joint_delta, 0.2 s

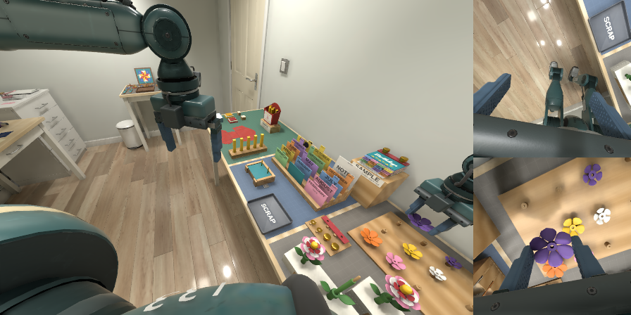R joints 92 56 -103 77 -87 79 -100, 522 -393 124, 0 -1 -100, -86 -51 0, 52. L joints -29 130 51 119 127 -85 54, 353 222 341, 0 0 -100, 0 -100 0, 110. Torso joints 430. Base. Camera 110 29 550, 74 27 -62, 34 -94 0

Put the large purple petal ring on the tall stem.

R500500501501502503500499 B500500500
